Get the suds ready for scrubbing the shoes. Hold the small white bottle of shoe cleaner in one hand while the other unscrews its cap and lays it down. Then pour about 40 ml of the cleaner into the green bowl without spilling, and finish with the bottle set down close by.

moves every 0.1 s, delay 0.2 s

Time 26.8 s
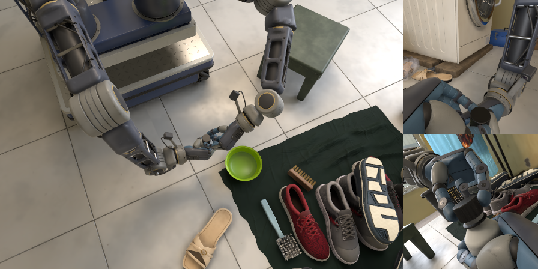C567 R507713341559516579580497441000t513536600i518542602m505535600r490538599e442630323 L502698333425564516521500598011t512477604i513444605m505463558r492466552e550640423

R502499498500516500500 L500497503500471500500m500500497r500500498
R502499498500516500500e497503499 L499497502500471500500
R502500498500516500500 L499498502499472500500
R502500498500516500500 L499497502499472500500t503486496m500500498r500499498
R502499498499516500500 L499497502499471500500
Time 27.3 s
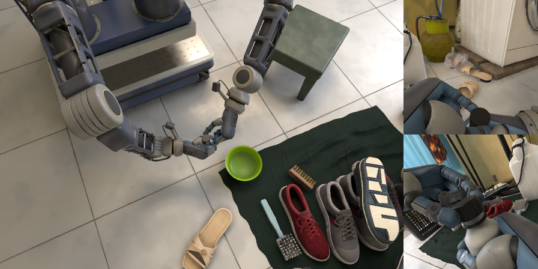C567 R509713339579517558560497420000t514536600i518542602m505535600r490538599e438631321 L502698333427564477469500595011t511478604i512444605m506463555r492466549e553628434

R502499498499516500500 L499497502500471500500
R502500499500515500500 L499498501500471499500
R502500498500516499500 L498498500500471499500t505485496m500499500r500499499
R501500498500516499500 L498498500499471499500
R501500498500516500500 L497497500499471500500
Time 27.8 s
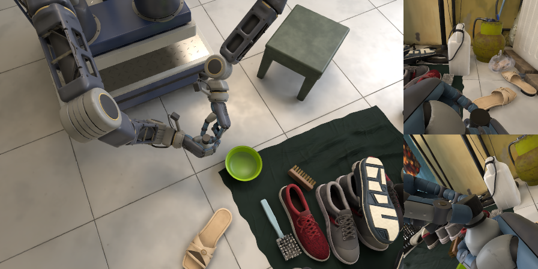C567 R510713336593517534535497406000t514536600i518542602m505535600r490538599e436634321 L502697334449564443426500567011t511478604i513445605m506463553r492465547e553618424

R501499498500515499500 L497498500500473500500
R501499498499513499500 L497499499500477500500
R501499499499509499500 L498499499500484499500
hold
L499500498500498500500
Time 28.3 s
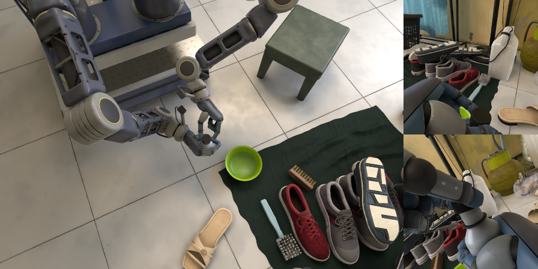C567 R511713334598517509509497400000t514536600i518542602m505535600r491538599e435641322 L502697334480564426404500526012t513479605i513445605m506462553r492464547e550633414

hold
hold
L501490499t501485496i502513496e501498504
L503481501499499500500e502492505
L513482509500497500500e504487514
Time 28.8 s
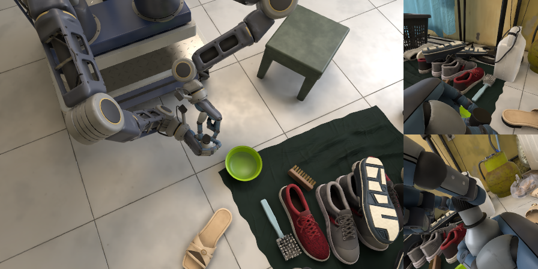C567 R511713334598516507508497400000t514536600i518542602m505535600r491538599e435642322 L501697334482564426403500523012t514479605i513445605m506462553r492464547e549637412

L525487519500494500500
L539491529500491500500t500484495
L549495535500488499500e506480551
L553497539500487499500e502480556
L554498540500487500500e498478556
